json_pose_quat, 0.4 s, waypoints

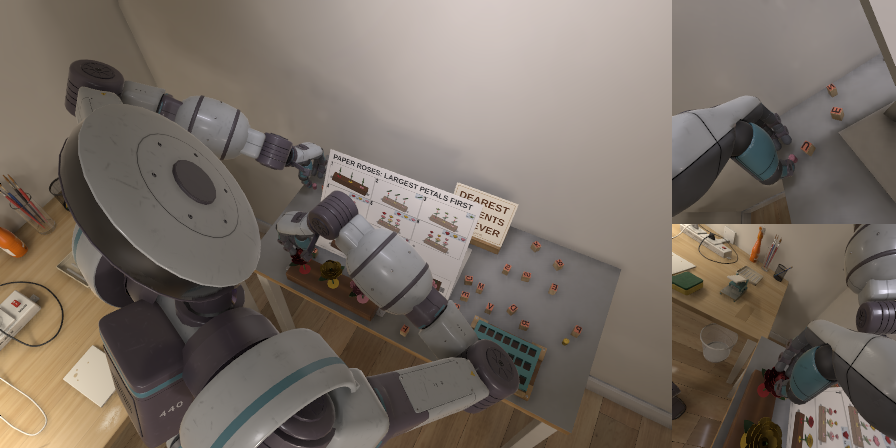R 332 216 144, 0 0 -100, -23 97 0, 14, tips 21 41 153, 34 75 154, 9 76 154. L 545 453 55, 0 0 -100, -93 -36 0, 27, tips 22 -35 153, 34 -82 155, 9 -82 154. Base. Camera 53 -397 1200, 31 48 -82, 77 -63 -8
{"right": {"position": [0.332, 0.216, 0.144], "rotation": [0.000, -0.114, 0.993, 0.000], "gripper": 0.014, "thumb": [0.021, 0.041, 0.153], "index": [0.034, 0.075, 0.154], "middle": [0.009, 0.076, 0.154]}, "left": {"position": [0.545, 0.453, 0.055], "rotation": [0.000, -0.824, 0.566, 0.000], "gripper": 0.027, "thumb": [0.022, -0.035, 0.153], "index": [0.034, -0.082, 0.155], "middle": [0.009, -0.082, 0.154]}, "base": [0.000, 0.000, 0.000]}

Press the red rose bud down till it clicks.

{"right": {"position": [0.332, 0.227, 0.154], "thumb": [0.022, 0.041, 0.153], "middle": [0.009, 0.076, 0.155]}, "left": {"index": [0.034, -0.083, 0.155]}}
